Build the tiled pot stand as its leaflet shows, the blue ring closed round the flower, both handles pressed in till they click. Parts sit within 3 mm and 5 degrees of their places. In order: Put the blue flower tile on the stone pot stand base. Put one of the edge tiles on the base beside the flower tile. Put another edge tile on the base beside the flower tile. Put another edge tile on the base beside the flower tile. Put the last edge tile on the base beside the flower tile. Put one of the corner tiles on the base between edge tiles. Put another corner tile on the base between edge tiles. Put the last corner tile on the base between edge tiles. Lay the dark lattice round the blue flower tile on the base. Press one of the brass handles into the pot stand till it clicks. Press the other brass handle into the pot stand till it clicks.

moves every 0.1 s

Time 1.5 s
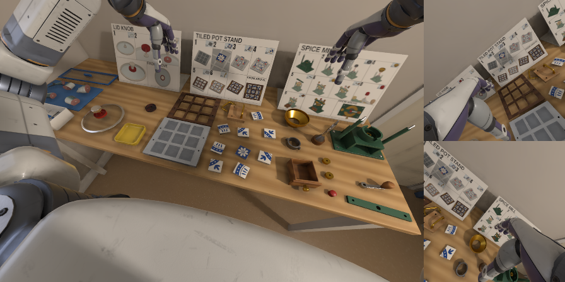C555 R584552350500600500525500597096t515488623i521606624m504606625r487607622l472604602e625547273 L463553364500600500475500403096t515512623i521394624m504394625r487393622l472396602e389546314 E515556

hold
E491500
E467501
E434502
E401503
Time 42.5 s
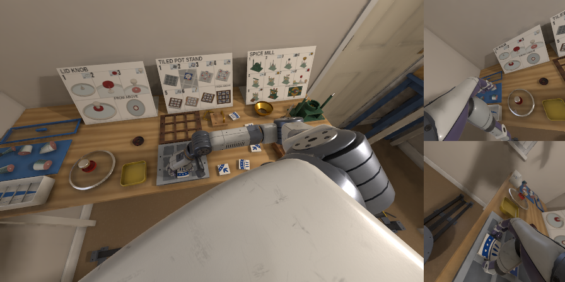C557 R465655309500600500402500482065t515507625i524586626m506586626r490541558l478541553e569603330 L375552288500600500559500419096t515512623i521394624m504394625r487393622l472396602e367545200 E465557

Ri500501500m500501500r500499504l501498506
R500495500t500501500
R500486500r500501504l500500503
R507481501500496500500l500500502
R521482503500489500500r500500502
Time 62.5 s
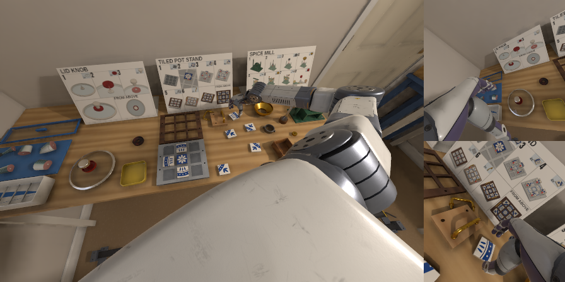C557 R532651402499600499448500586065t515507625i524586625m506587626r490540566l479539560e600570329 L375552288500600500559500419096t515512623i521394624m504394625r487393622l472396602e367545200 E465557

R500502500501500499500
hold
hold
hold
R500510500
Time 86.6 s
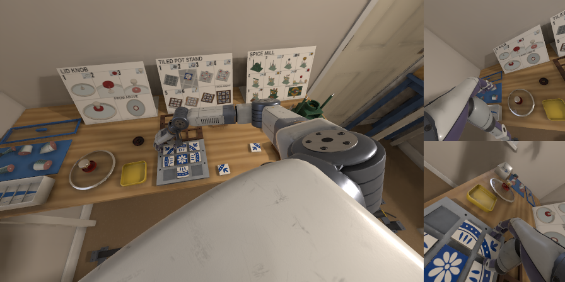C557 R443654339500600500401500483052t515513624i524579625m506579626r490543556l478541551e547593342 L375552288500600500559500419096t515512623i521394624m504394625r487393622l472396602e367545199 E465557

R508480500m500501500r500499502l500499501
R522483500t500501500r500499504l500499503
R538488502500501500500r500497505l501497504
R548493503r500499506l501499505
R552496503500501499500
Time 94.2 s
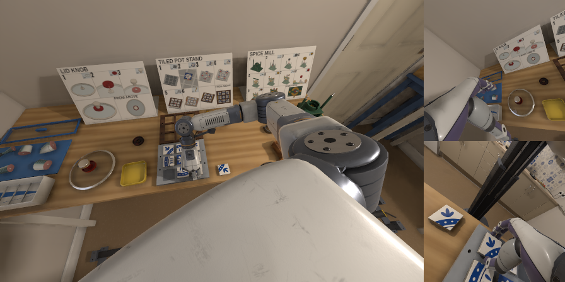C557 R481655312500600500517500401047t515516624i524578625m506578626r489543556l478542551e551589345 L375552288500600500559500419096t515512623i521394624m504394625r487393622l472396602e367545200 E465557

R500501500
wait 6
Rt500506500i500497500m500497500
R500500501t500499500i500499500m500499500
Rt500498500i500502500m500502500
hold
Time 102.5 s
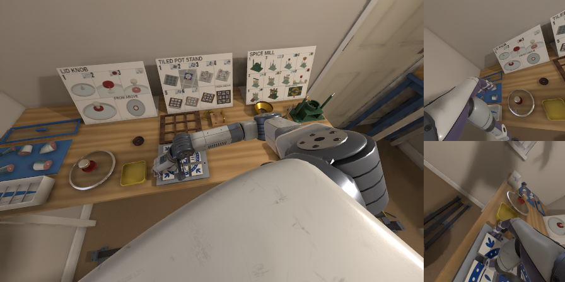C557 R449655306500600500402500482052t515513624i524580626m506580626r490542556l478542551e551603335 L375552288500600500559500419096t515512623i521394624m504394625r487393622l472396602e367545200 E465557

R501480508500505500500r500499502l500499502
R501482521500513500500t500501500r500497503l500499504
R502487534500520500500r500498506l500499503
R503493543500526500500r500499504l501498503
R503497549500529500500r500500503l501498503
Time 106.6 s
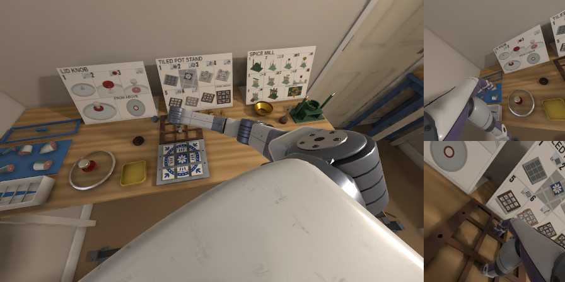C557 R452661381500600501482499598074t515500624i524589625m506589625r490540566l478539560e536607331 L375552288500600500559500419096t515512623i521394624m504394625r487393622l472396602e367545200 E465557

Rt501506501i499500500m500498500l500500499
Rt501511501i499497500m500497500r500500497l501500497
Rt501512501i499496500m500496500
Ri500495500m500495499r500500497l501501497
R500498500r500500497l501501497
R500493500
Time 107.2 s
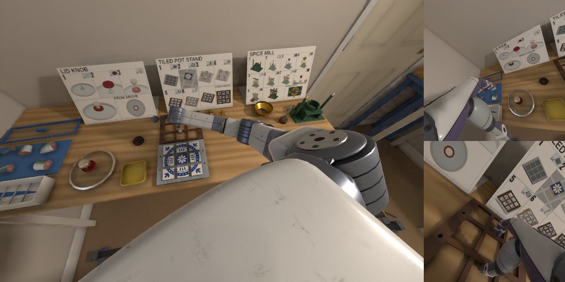C557 R452661381500600501482499598073t515501624i524589625m506589625r490540562l479540556e536607331 L375552288500600500559500419096t515512623i521394624m504394625r487393622l472396602e367545200 E465557

R500487501t500511500m500495500r500500497l500500498
R500484501r500500497l500500498
R501481494e505494505
R503477482m500494500r500501498l500501498
R505479469
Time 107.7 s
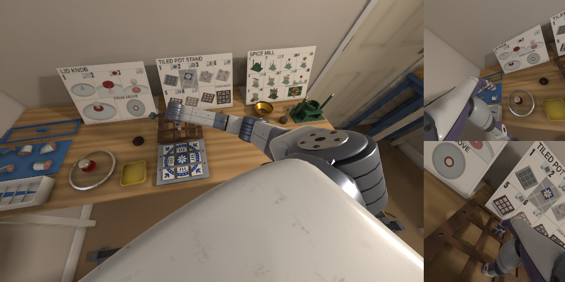C557 R452652378500600502483498598073t515502624i524590625m506590625r490540558l479540553e538606333 L375552288500600500559500419096t515512623i521394624m504394625r487393622l472396602e367545199 E465557

R507487457
R508494450r500501499l500501499
R509498447e511511489
R508500447e509511488
R508501447r499501499e506512487
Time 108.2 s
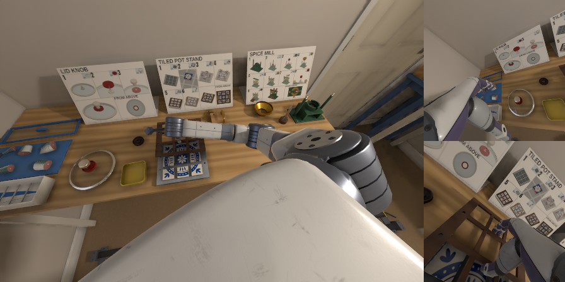C557 R456648356500600502482498598073t515502624i524590625m506590625r490541557l478541552e545611328 L375552288500600500559500419096t515512623i521394624m504394625r487393622l472396602e367545200 E465557

R508501447e504513485
R509502447e502514484
R508504452e501513484
R506507463e500511486
R503507476e500507490
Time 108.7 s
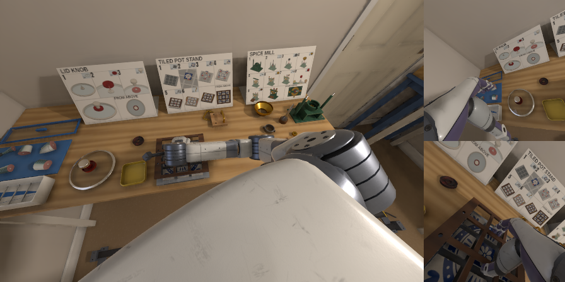C557 R461650328500600502483498598073t515502624i524590625m506590625r490542556l478542551e546617320 L375552288500600500559500419096t515512623i521394624m504394625r487393622l472396602e367544200 E465557

R501504490
R500501498
hold
R500500500
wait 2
R500503500
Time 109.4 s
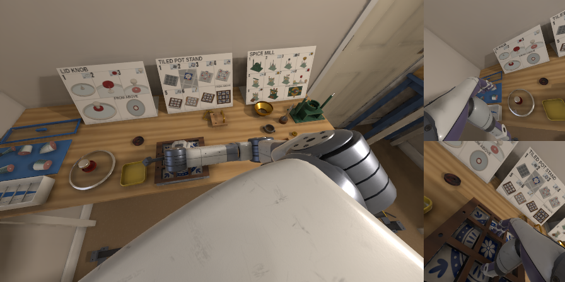C557 R462651325500600501482499598073t515502624i524590625m506590625r490542556l478542551e546618319 L375552288500600500559500419096t515512623i521394624m504394625r487393622l472396602e367544200 E465557

R500507501
R500508501
R500505500
R500502500
hold
hold
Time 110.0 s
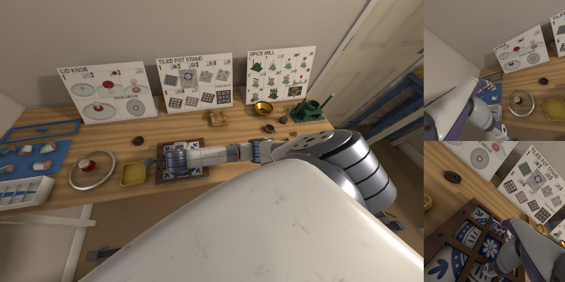C557 R462654326500600501482499598073t515502624i524590625m506590625r490542556l478542551e547618318 L375552288500600500559500419096t515512623i521394624m504394625r487393622l472396602e367545200 E465557

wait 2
R500501500t500505500i500498500m500497499
Rt500501500i500501500m500500501
Rt500498500i500502500m500502500
Rt500496500i500504500m500504500
Rt500495500i500506500m500507500r500499502l500499501
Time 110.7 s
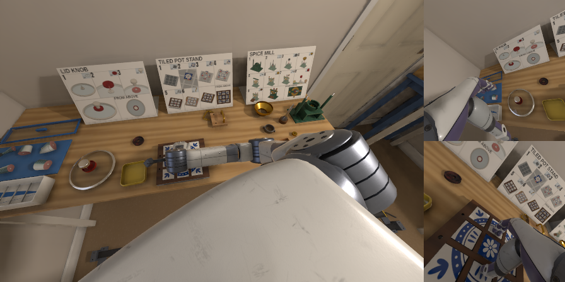C557 R462654326500600502482499598079t515499624i524593625m506592625r490542556l478542551e547619318 L375552288500600500559500419096t515512623i521394624m504394625r487393622l472396602e367545200 E465557

Rt500497500m500508500l500499504
Rr500499506l500499503
Rt500501500m500505500r500499504l501499506
Rl501499504
Rm500502500r500500502l501499504
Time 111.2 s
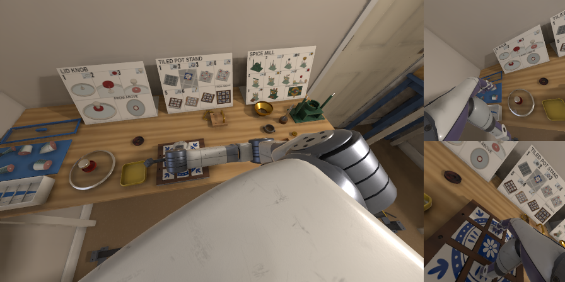C557 R462654326500600501482499598086t515497624i524597625m506599625r490540562l478540558e547619318 L375552288500600500559500419096t515512623i521394624m504394625r487393622l472396602e367545200 E465557

R500497500r500500502
R500492500m500499500r500500502
R500490500m500498500r500500502
Rm500497500r500500502
hold
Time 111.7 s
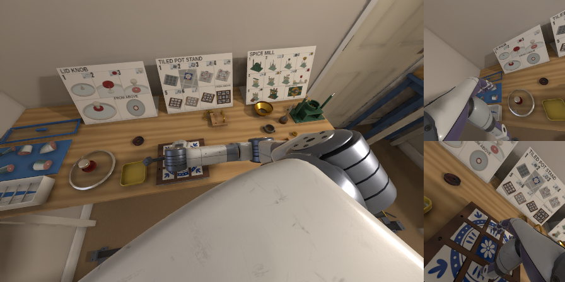C557 R462651326500600501482499598084t515497624i524597625m506597625r490540565l479539559e547618319 L375552288500600500559500419096t515512623i521394624m504394625r487393622l472396602e367545200 E465557

hold
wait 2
R509491512
R519483526
R528484537e532481518
R533491542e537478517
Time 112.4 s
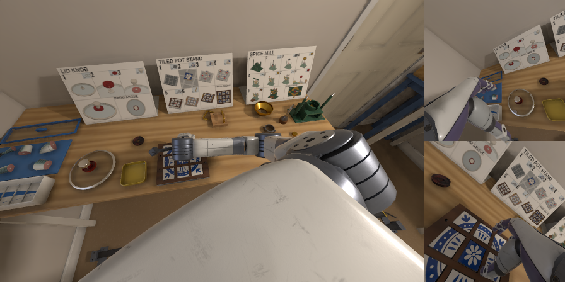C557 R467647333500600501482499598084t515497624i524597625m506597625r490540566l479539559e554614323 L375552288500600500559500419096t515512623i521394624m504394625r487393622l472396602e367544200 E465557

R535495545e540477514
R535497545e539476511
R534498544499500499500e536475508
R535498545e534474507
R535498545e532474505
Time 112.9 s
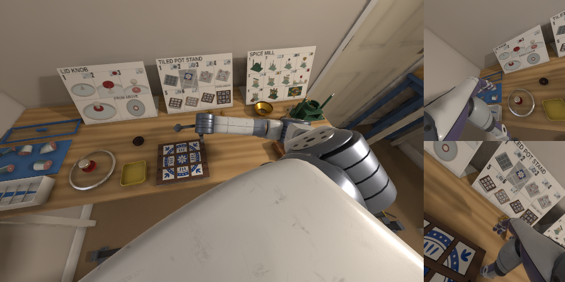C557 R487645359501600500482500598084t515497624i524597625m506597625r490540566l479539559e574601329 L375552288500600500559500419096t515512623i521394624m504394625r487393622l472396602e367545200 E465557

R535497545e529474504
R534497545e525475503
R534498545e522477502
R534498544e519477502
R534498543500501499500
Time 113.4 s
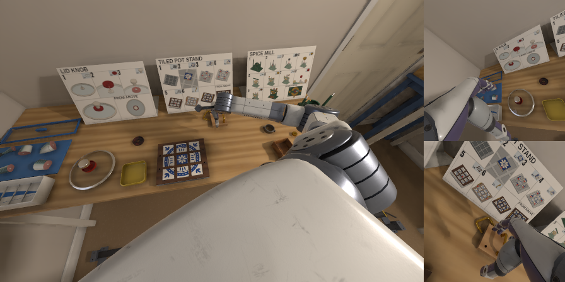C557 R504643383501600500482500598084t515497624i524597625m506597625r490540566l479539559e587588331 L375552288500600500559500419096t515512623i521394624m504394625r487393622l472396602e367544200 E465557

R529498537
R522498528
R512498516
hold
R500500500
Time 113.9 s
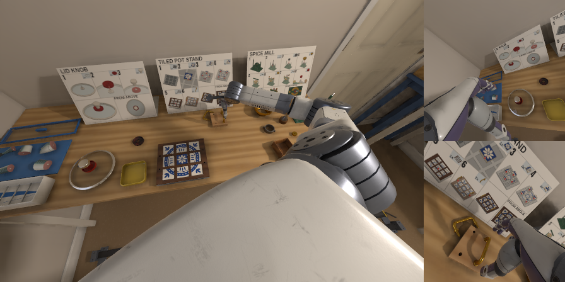C557 R514643395502600500483501599084t515497624i524597625m506597625r490540566l479539559e590583331 L375552288500600500559500419096t515512623i521394624m504394625r487393622l472396602e367545199 E465557

hold
hold
Rt501499500i499501500m499494499
Rt500496500i496504500m498473492
Rt500493500i493507499m499453471
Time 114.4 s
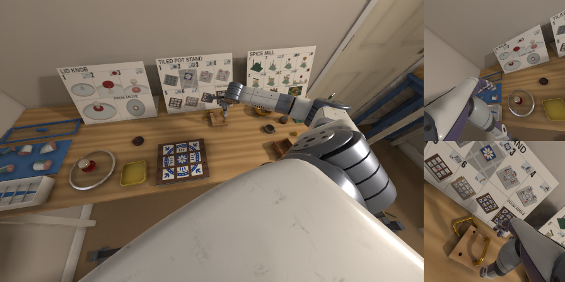C557 R514643395502600500483500599080t515495624i521600625m505579621r490540566l479539559e590583331 L375552288500600500559500419096t515512623i521394624m504394625r487393622l472396602e367545200 E465557

Rt500492499i493507498m501456455
hold
hold
Ri499501500m500498493
Rm500500495
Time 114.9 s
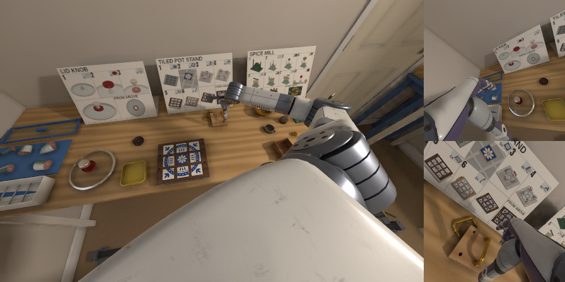C557 R514643395502600500483500599072t515488623i515606623m506543578r490540566l479539559e590583331 L375552288500600500559500419096t515512623i521394624m504394625r487393622l472396602e367545200 E465557

Rm500500496
hold
hold
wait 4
R500510500500499500500t500504501i500496501
R500519501500499501500
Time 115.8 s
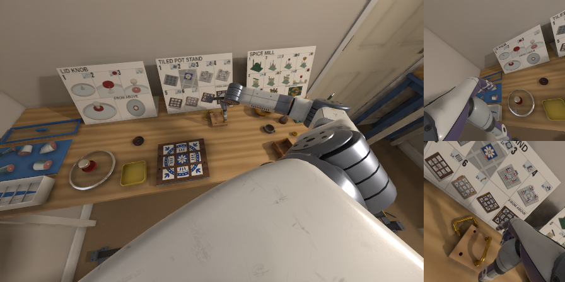C557 R514645395502600500482500598069t515490624i515603624m506544575r490540566l479539559e590584331 L375552288500600500559500419096t515512623i521394624m504394625r487393622l472396602e367545200 E465557

R500522500
R500520500
R500515500
R500511500
R500506500
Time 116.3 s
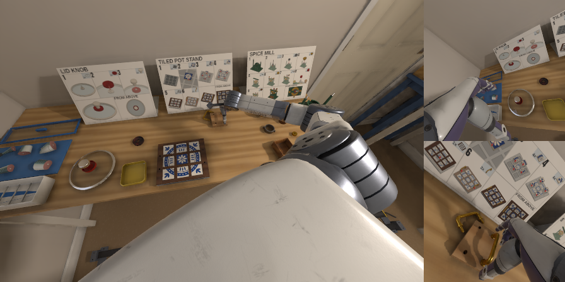C557 R514654395501600500482500598066t515492624i515601625m506544575r490540566l479539559e589588330 L375552288500600500559500419096t515512623i521394624m504394625r487393622l472396602e367545200 E465557

hold
R500500500
hold
Rt500507501i500492501
Rt500513501i500485501
Rt500513500
Rt500510500i500494500
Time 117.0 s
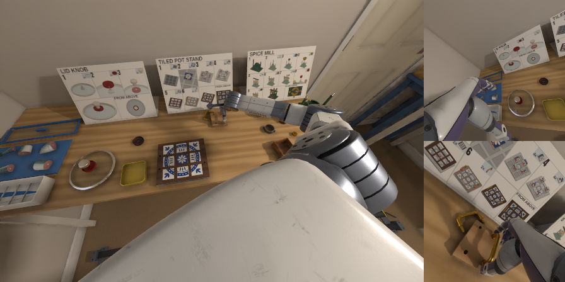C557 R514654395501600500482500598052t515501625i515591626m506544575r490540566l479539559e588588330 L375552288500600500559500419096t515512623i521394624m504394625r487393622l472396602e367545200 E465557

Rt500499500i500499500
Rt500504501i500494501m500500497r500501498l500500499
Rt500507501i500490501r500500497l501500497
Rm500500497
R500499500t500509500i500490500m500500497r500500497
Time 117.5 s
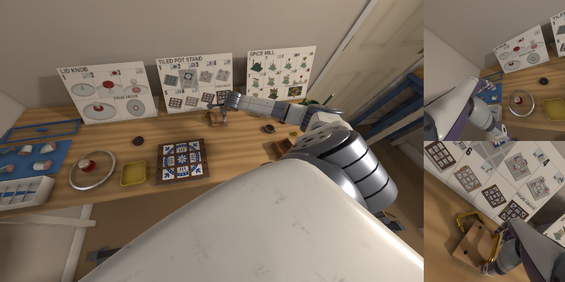C557 R514654395501600500482500598051t515501625i515591626m506544572r490540563l479539557e589588330 L375552288500600500559500419096t515512623i521394624m504394625r487393622l472396602e367545200 E465557

R500494500m500500497r500500497l501500498
R500488500m500500497l500500498
R500485500t500510501m500500497r500500497l500500498
R499485497m500500497l500500498
R494484486
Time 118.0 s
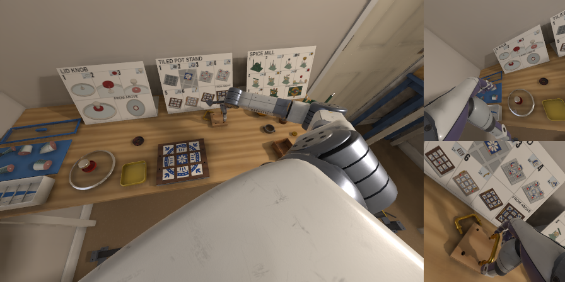C557 R514648395501600500482500598051t515501625i515590625m506544567r490540559l479539554e590586330 L375552288500600500559500419096t515512623i521394624m504394625r487393622l472396602e367545200 E465557

R489483473m500500497r500501498l500501498
R484487461
R482494454
R480499451m500501498r500501499l500501499e498507497
R480500450e495511497
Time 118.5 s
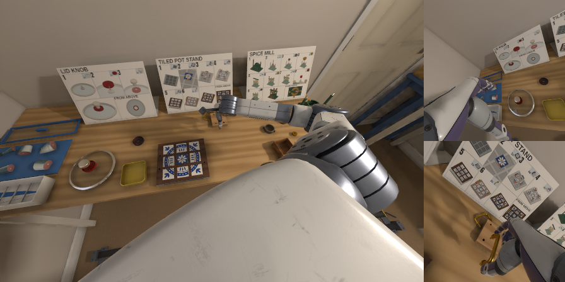C557 R506643375501600500482500598051t515501625i515590625m506544564r490541557l478540552e591587329 L375552288500600500559500419096t515512623i521394624m504394625r487393622l472396602e367545200 E465557

R480500451
R480501450499499501500r499501499l500501499
R480500451
R480501451
R480501451
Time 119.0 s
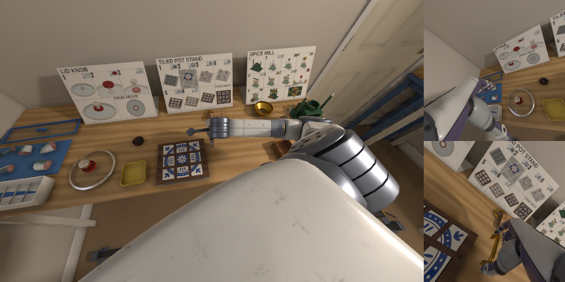C557 R496643348500600500482500598052t515501625i515590625m506545563r490542556l478542551e584598325 L375552288500600500559500419096t515512623i521394624m504394625r487393622l472396602e367545200 E465557

R481503453e476526492
R484507459e478523491
R488508471e483518491
R494506484e491510494
R498502495
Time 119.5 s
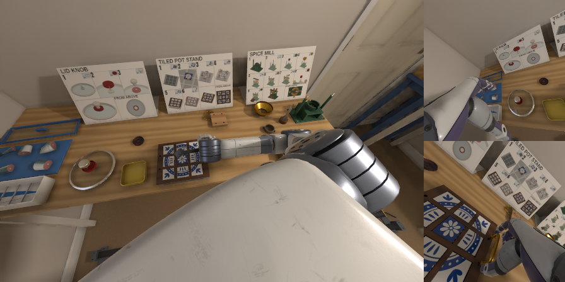C557 R489646331500600500482500598052t515501625i515590625m506545563r490542556l478542551e575609321 L375552288500600500559500419096t515512623i521394624m504394625r487393622l472396602e367544200 E465557

hold
hold
R500500500
hold
hold
R499502501500501500500
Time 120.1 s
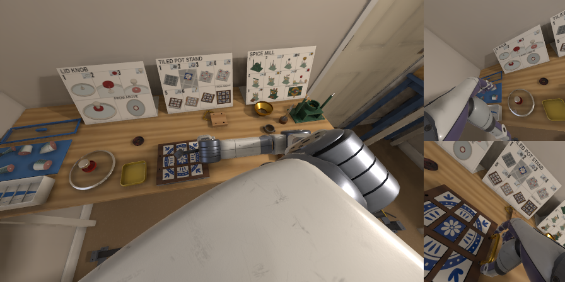C557 R489646330500600500482500598052t515501625i515590625m506545563r490542556l478542551e575609321 L375552288500600500559500419096t515512623i521394624m504394625r487393622l472396602e367545200 E465557

R499503502500501499500
R499502501
hold
hold
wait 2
R500501500
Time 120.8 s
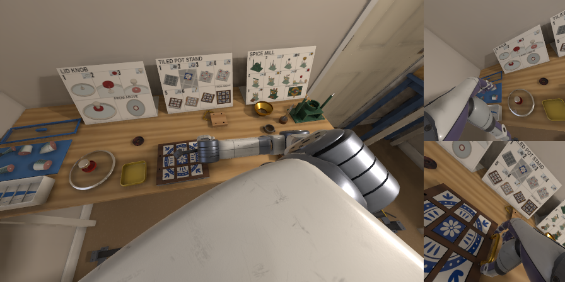C557 R488647330501600500482500598052t515501625i515590625m506545563r490542556l478542551e574609321 L375552288500600500559500419096t515512623i521394624m504394625r487393622l472396602e367545200 E465557

R499502500
R500503500
R500502500
R500502500
hold
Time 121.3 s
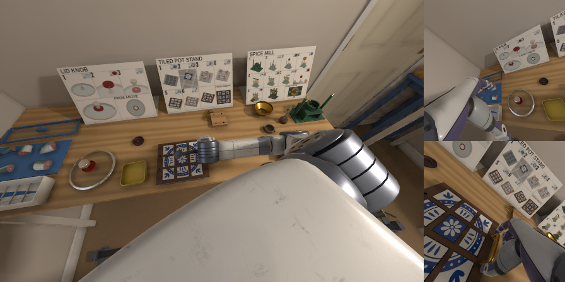C557 R488648330501600500482500598052t515501625i515590625m506545563r490542556l478542551e574609320 L375552288500600500559500419096t515512623i521394624m504394625r487393622l472396602e367545200 E465557

R500502500
R500502500
R500503500
R500504500t499510501i501491501r500501500
R500505500
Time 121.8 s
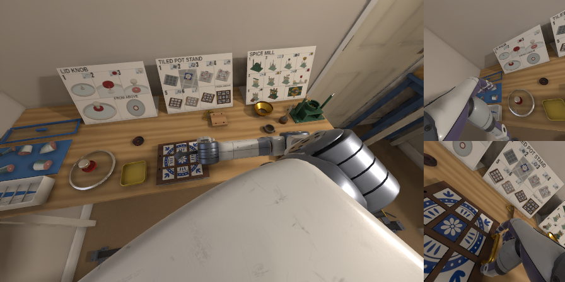C557 R488650330501600500483500598052t515501625i515590626m506545563r490542556l478542551e574610320 L375552288500600500559500419096t515512623i521394624m504394625r487393622l472396602e367545200 E465557

R500505500
R500504500
hold
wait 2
R500501500t500513500i501487500
R500503500t500514500i501486500
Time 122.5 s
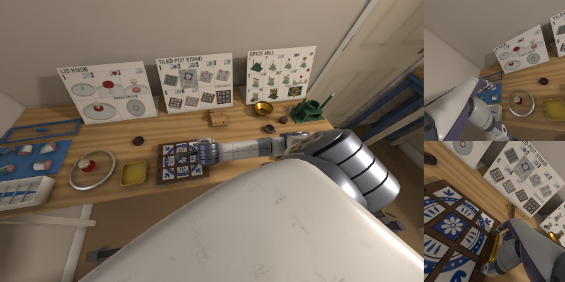C557 R488652330501600500483500598052t514501625i515590626m506545563r490543556l478542551e575610319 L375552288500600500559500419096t515512623i521394624m504394625r487393622l472396602e367545200 E465557

R500505500
R501507500t501514501
R501508500
R501509500
R501510500
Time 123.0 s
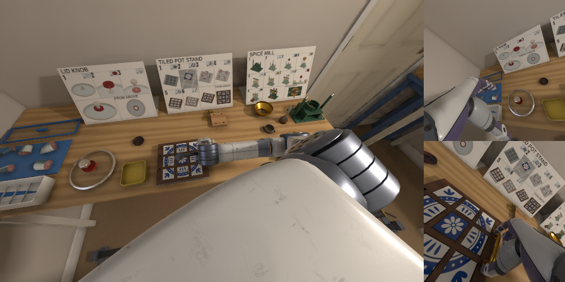C557 R488653331500600500483500598052t514500625i515589626m506545563r490543556l478542551e575610319 L375552288500600500559500419096t515512623i521394624m504394625r487393622l472396602e367545200 E465557

R501511500
R501513500
R500500501500500500500t501514501i500488500
R501500501t501507501i500495501m500500501l501500501
R501501501i500493500m500500503r500499502l501499502
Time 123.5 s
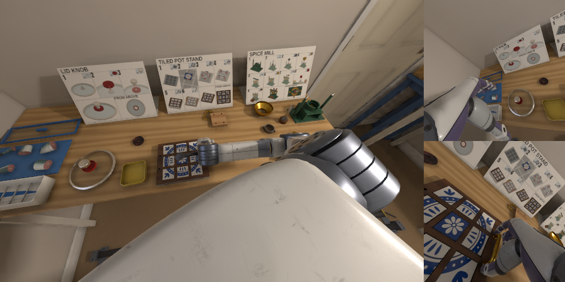C557 R488653331500600500482500598052t514500625i515589626m506545563r490543556l478542551e575610319 L375552288500600500559500419096t515512623i521394624m504394625r487393622l472396602e367545200 E465557

Rt501509501
Rt501511501i501492500
Rt500513500i500490500
R501501500500500499500t500514500i500488500m500500499r500501499
Rt500512500i500489500m500500498l500501499
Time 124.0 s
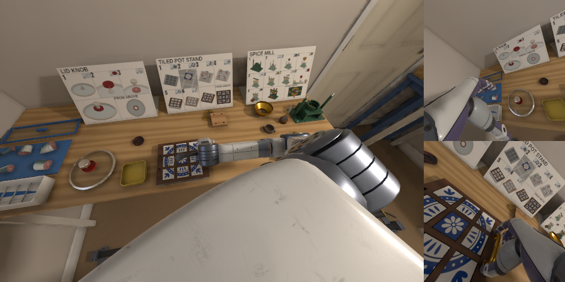C557 R488653331500600500482500598052t515500625i516590625m506545566r490542558l479541553e575610319 L375552288500600500559500419096t515512623i521394624m504394625r487393622l472396602e367545200 E465557

Rt500510501i500491501r500501498
R501500500t500508501i500492501l500501499
R501499500
R501498500t499507500i499493500
R501497500t499506500l501499500
